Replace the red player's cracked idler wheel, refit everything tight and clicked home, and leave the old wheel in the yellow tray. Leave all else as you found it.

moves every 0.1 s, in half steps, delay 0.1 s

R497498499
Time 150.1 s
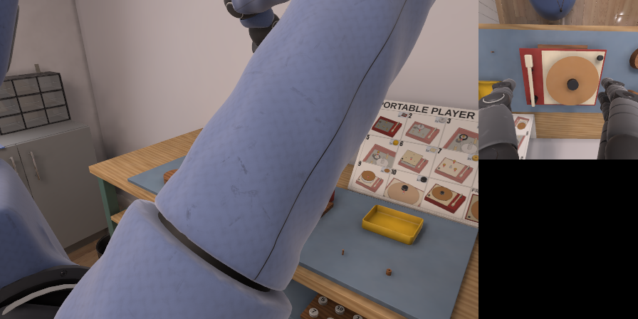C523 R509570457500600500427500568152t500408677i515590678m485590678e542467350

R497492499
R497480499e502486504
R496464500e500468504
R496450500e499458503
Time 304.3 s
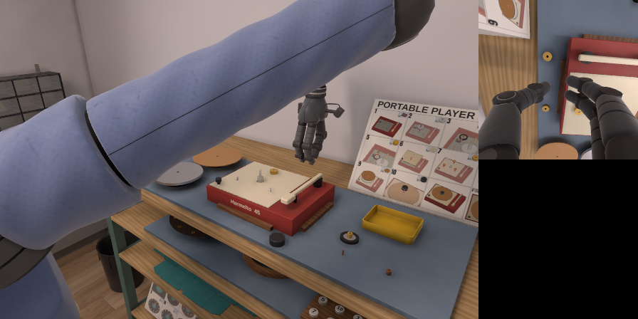C523 R545594485500600500430500428026t500475676i515523678m485523678e543495376

R470496502498584499500e494494508
R467494502499588502500e501506506
R470496502499590502500e504512505
R473498501500586500500e496494507
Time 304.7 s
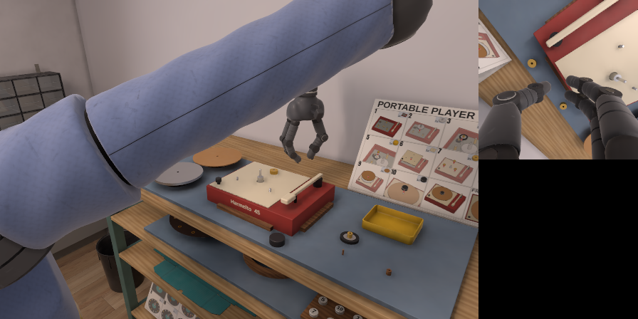C523 R539594485500600500401500484026t500475676i515523678m485523678e542494376

R471498500498584499500e496496507
R470496502500582500500e501510506
R472496503500580500500e497500505
R473498501499582502500e494490506
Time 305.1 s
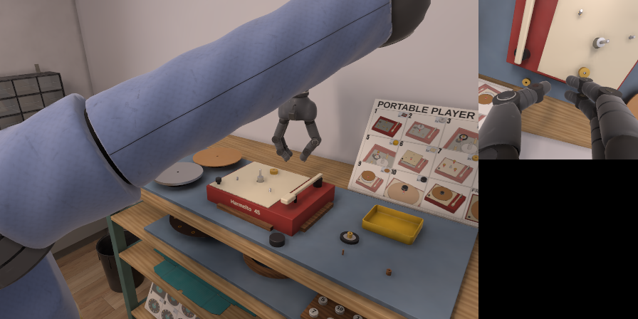C523 R534594485500600500411500546026t500475676i515523678m485523678e542494377

R471496500499582502500e498500506
R471498500500582500500e506516506
R471500500500582500500e500506507
R472500503500580500500e493492507
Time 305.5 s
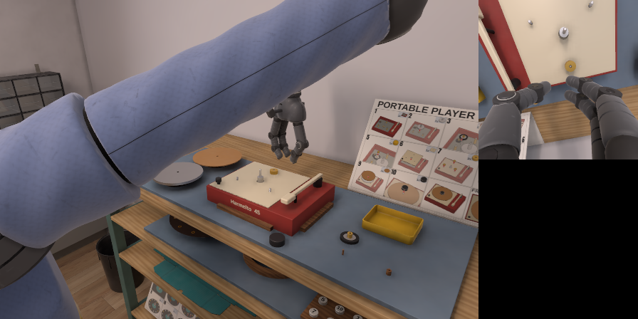C523 R528594485500600500454500589026t500475676i515523678m485523678e541493377

R472498503500580500500e496500509
R470502502500584500500e503518509
R471510500499586502500e508528510
R473516501499582502500e507526512
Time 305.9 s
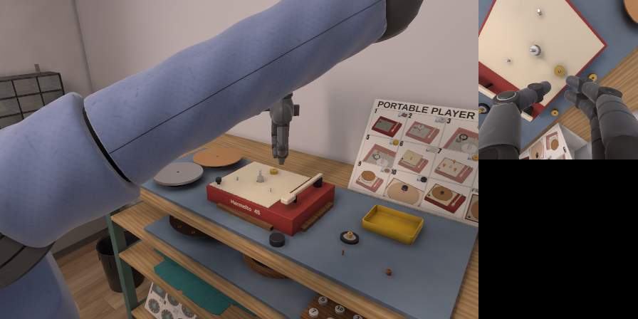C523 R522594486500600501513499599026t500475676i515523678m485523678e540492379

R478524500500562500500e501510510
R483524500500538500500e497500508
R491512499500518500500e498498503
hold
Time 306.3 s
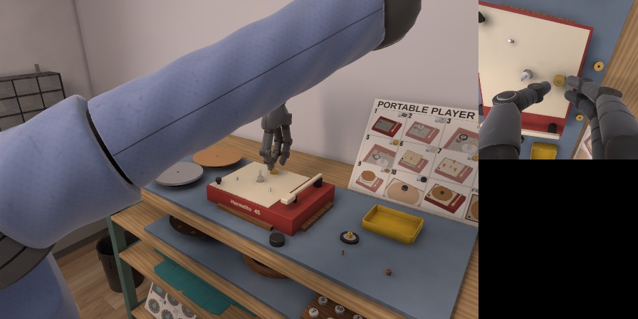C523 R518600486500600500556500583026t500475676i515523678m485523678e541494380

hold
R498510499500510500500e498498503
R497520501500518500500e493490507
R496518502500512500500e496496507
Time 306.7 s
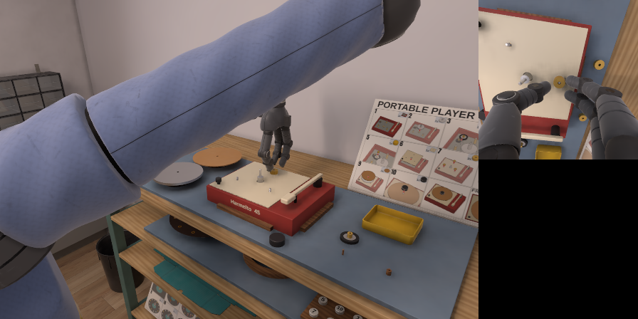C523 R518601486500600500561500579026t500475676i515523678m485523678e540493380

R497512501e501506503
R497506498
hold
hold
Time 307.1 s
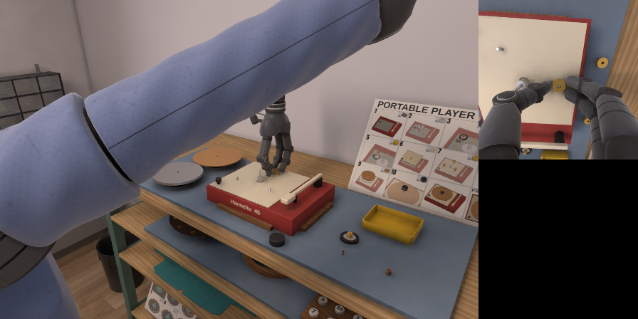C523 R518605486500600500565500576026t500475676i515523678m485523678e539492381

R497498501
Rt500504500i500497500m500497500
Ri500496500m500496500
Rt500504500
R497498501500496500500t500504500i500496500m500496500
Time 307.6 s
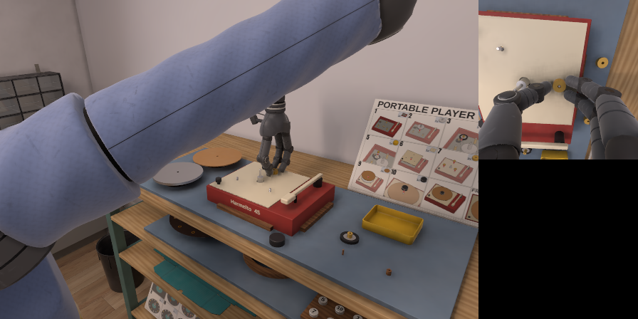C523 R518605486500600500565500576021t500478676i515521678m485521678e539493381

R497498501500492500500t500502500i500499500m500499500
R498498499501482498500t500505498i500497499m500498499
R498498499501468498500t500507497i500495498m500496498
R498498499500442500500t500508497e493488503
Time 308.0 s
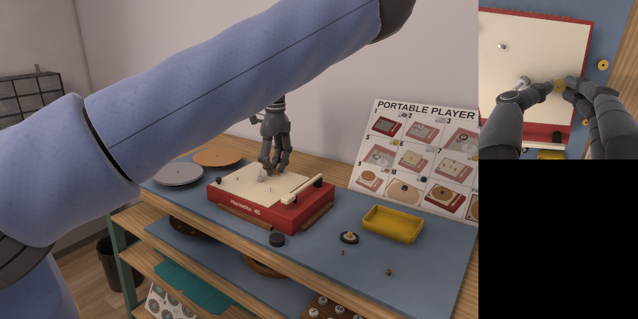C523 R518605486500600500559500580017t500480676i515519678m485518678e539492381

R498498499500416500500i500494498m500496499
R500498500500404500500t500506499i500495499e488478504
R500498500500402500500t500506498i500494498
R498498499502402501500e488476504
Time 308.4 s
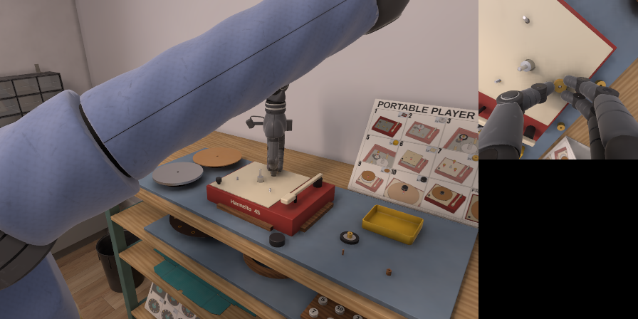C523 R518605486500600500508500600013t500482676i515518677m485516676e537488381

R497498501502402501500t500506498i500493498m500496499
R497498501501402498500
R497498501501402498500e482476509
R497498501500400500500
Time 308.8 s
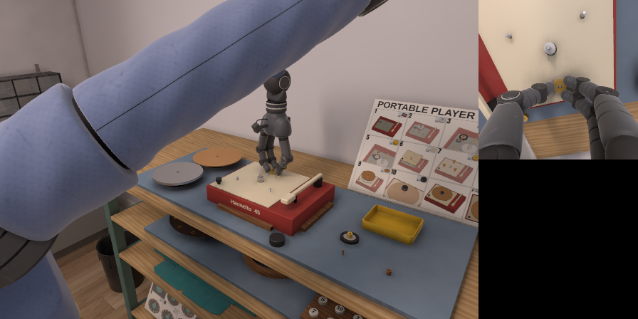C523 R519605486500600500439500579013t500482676i515518678m485516677e534482382

R497498501500400500500e479474510
R496500499500400500500
R496500499500398500500e476472510
R496500499502398501500
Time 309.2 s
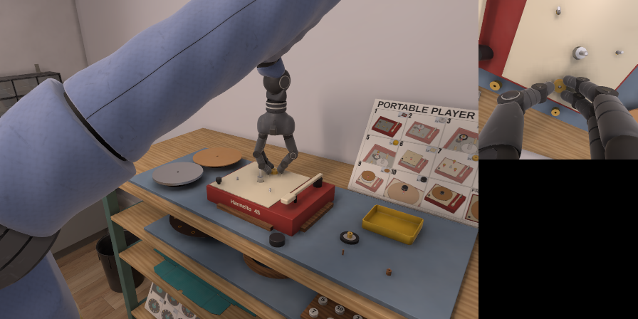C523 R519604487500600500401500517012t500482676i515518677m485516677e529476384

R497498498502398501500e475472512
R497500498500398500500
R497500498501398498500
R497500498501398498500e471474514
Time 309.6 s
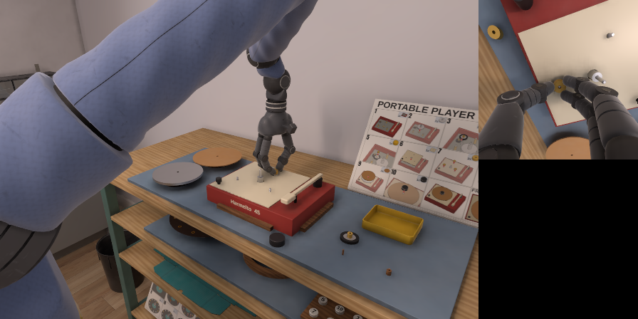C523 R519604487500600500417499444012t500482676i515517677m485515677e523468386

R497500498500398500500
R497500498500396500500e466472518
R497500498500396500500
R497500498500394500500
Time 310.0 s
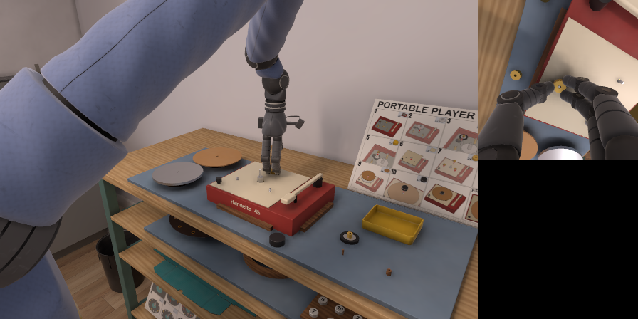C523 R518604487500600500480500402012t500481676i515517677m485515677e516461388

R497500498500396500500e478486512
R498500496502400501500e492498504
R498502496502404501500e502504501
R498500496501406498500e505506503
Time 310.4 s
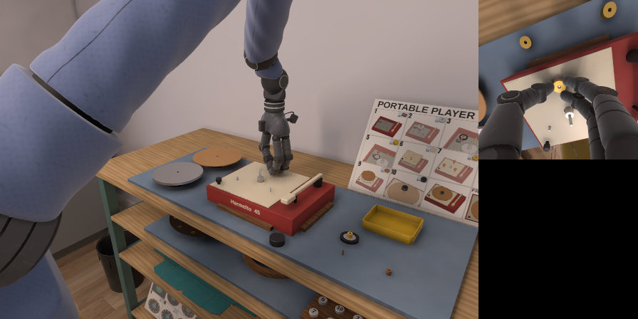C523 R518604487500600500554500416012t500481676i515517677m485515677e510457390

R498500496501406498500e504506505
R498502496500406500500e504508505
R499500497500406500500e505508503
R498500499500430500500
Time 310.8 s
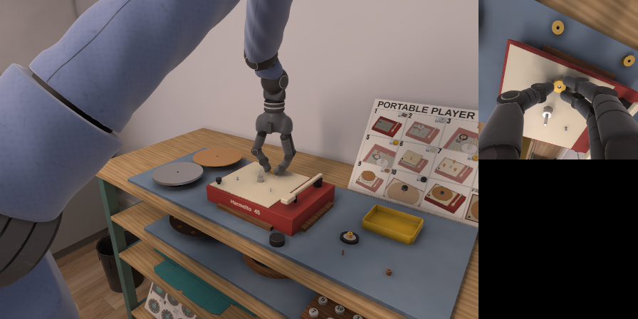C523 R518604486500600500596500471012t500481676i515517677m485515677e510457390

R498502499500468500500e504508505
hold
hold
R498500499i500496498
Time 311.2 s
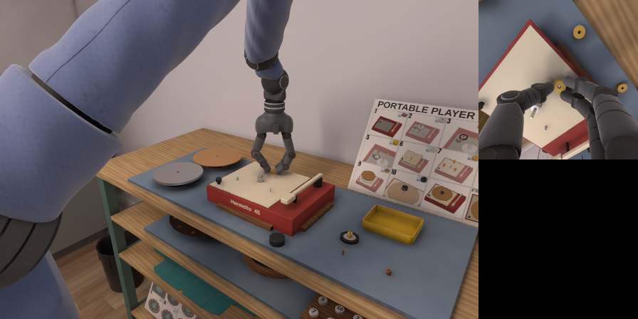C523 R518604486500600500600500503012t500481676i515517677m485515677e510457389

R498500499498504499500t500504499i500498500m500499500e513514502
R498500499500512500500t500499500i500501500m500501500e527526496
R497498501500546500500t500498500i500501500m500502500e553548485
R499496502498582499500t500497500i500503500m500503500
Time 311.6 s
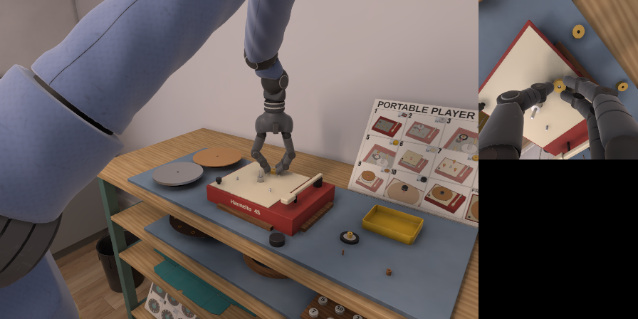C523 R518604486500600500600500500013t500481676i515517677m485515677e513458389

R499498502498600499500t500497500i500503500
R496496502498604499500i500502500m500502500
R497498501498602499500
R500496500498602499500i500501500m500502500
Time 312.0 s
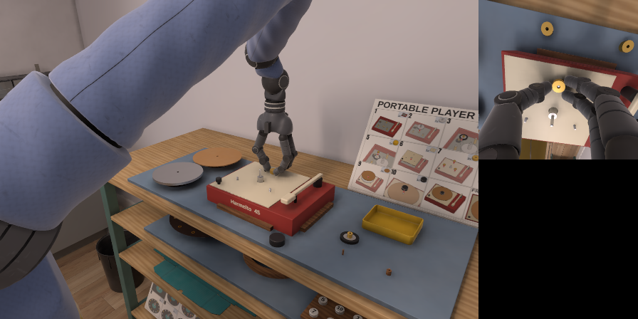C523 R518604487500600500578500437020t500477677i515520678m485518677e522467386

R500498500500600500500m500503501
R499498502500602500500i500502500m500503501e524534497
R497498501498600499500
R498496499498600499500
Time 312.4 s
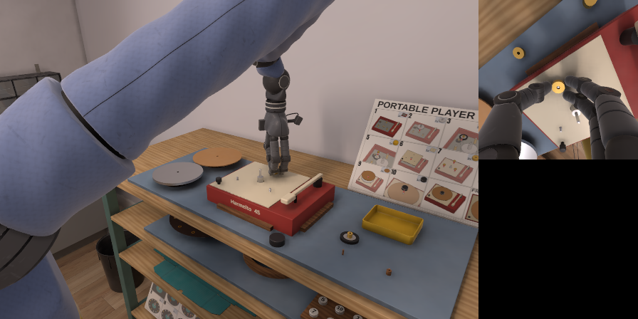C523 R518604487499600500513500401022t500477676i515521678m485520677e529475384

R498498499498602499500t500499500m500501500
R500498500498602499500m500501500e522536500
R498498499500600500500
R498496499500600500500e518530498
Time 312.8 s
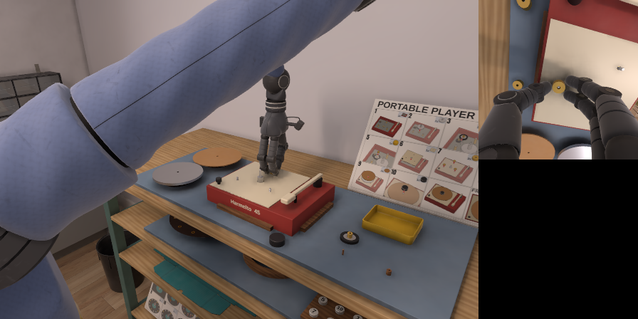C523 R519604487500600500441499419023t500476676i515522678m485522678e533482383

R498498496498602499500
R497496501498600499500
R498498499500598500500e514532500
R497498498500596500500
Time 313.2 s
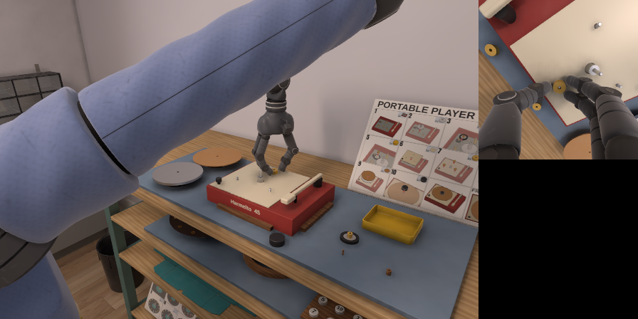C523 R519604486500600500402500481024t500476676i515522678m485522678e537488382

R497498498500596500500
R497498498498598499500e512528503
R497498498497598501500
R496496499500596500500e511528502
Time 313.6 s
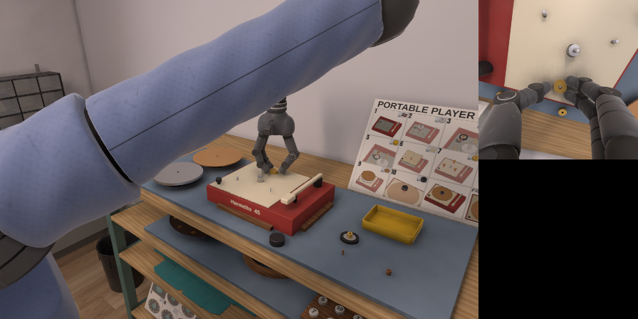C523 R519604486500600500414500551024t500476676i515522678m485522678e540494381

R497500498500596500500
R496496499500596500500e509524501
R496498499500596500500
R496498499498594499500e506522506
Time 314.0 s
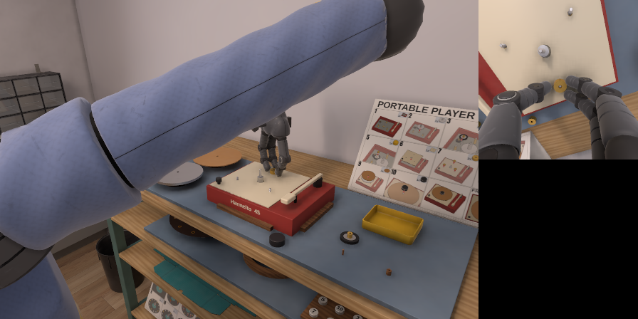C523 R519604486500600500470500595024t500476676i515522678m485522678e542499381

R496498499500590500500e499504504
R494496501500588500500e493486503
R496496499500588500500
R496496499500572500500
